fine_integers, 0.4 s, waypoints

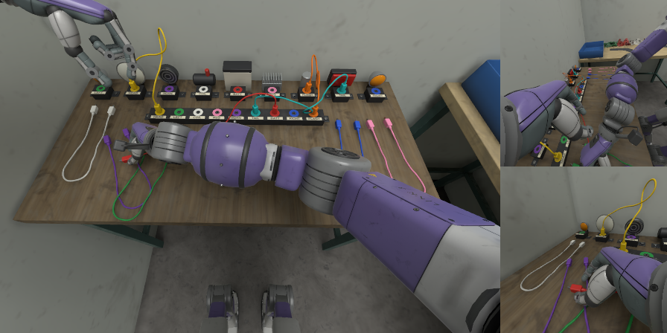R 436 309 23, -19 64 -74, 96 28 0, 14, tips 15 27 124, 15 68 125, 6 43 74, -10 40 66. L 460 228 244, -36 -18 -91, -45 89 0, 14, tips 15 -26 125, 15 -67 125, 7 -43 74, -10 -40 66. Base. Head 0 62. Camera 155 0 483, 47 0 -88, 0 -100 0
43642,30935,2269,-14945,-19966,-5719,1369,1527,2673,12441,1490,6753,12528,621,4333,7372,-1000,4035,6590,46016,22785,24414,6350,-26571,1319,1415,1520,-2587,12463,1528,-6679,12482,667,-4325,7398,-1014,-3987,6620,0,0,0,15,10801

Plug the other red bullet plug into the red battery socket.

43719,31492,1239,-14791,-20070,-5677,289,1531,3635,12256,1574,5799,12334,576,4364,7258,-1000,4036,6449,46011,22710,24447,6349,-26570,1324,1408,1494,-2588,12461,1515,-6707,12486,658,-4352,7341,-1012,-3990,6564,-81,8,-3,18,10796
